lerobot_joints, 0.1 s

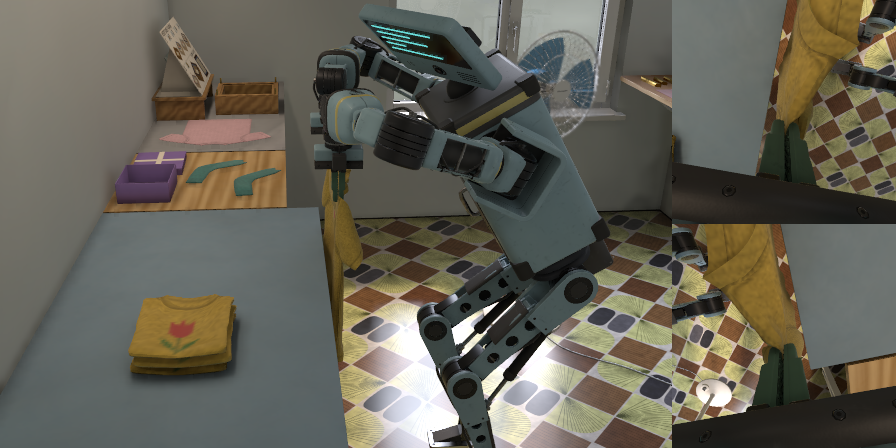R joints 146 36 -100 114 111 -87 -15, 439 -135 212, 0 0 -100, 100 0 0, 2. L joints 147 36 -102 114 -70 86 -15, 439 138 210, 1 2 -100, -100 1 -1, 2. Torso joints 359. Base. Camera 539 1776 853, -5 -92 -40, -100 6 0
{"right_j1.pos": 145.7, "right_j2.pos": 36.3, "right_j3.pos": -100.0, "right_j4.pos": 113.9, "right_j5.pos": 110.5, "right_j6.pos": -86.9, "right_j7.pos": -14.9, "right_grip.pos": 2, "left_j1.pos": 146.9, "left_j2.pos": 36.1, "left_j3.pos": -101.6, "left_j4.pos": 114.3, "left_j5.pos": -69.6, "left_j6.pos": 86.3, "left_j7.pos": -15.1, "left_grip.pos": 2, "t1.pos": 358.9, "forward.pos": 0.0, "left.pos": 0.0, "turn_left.pos": 0.0}

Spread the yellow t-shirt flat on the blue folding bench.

{"right_j1.pos": 145.6, "right_j2.pos": 36.1, "right_j3.pos": -100.1, "right_j4.pos": 113.4, "right_j5.pos": 110.5, "right_j6.pos": -86.9, "right_j7.pos": -15.2, "right_grip.pos": 3, "left_j1.pos": 146.7, "left_j2.pos": 35.9, "left_j3.pos": -101.7, "left_j4.pos": 113.9, "left_j5.pos": -69.7, "left_j6.pos": 86.4, "left_j7.pos": -15.5, "left_grip.pos": 0, "t1.pos": 358.9, "forward.pos": 3.7, "left.pos": 0.0, "turn_left.pos": 0.0}
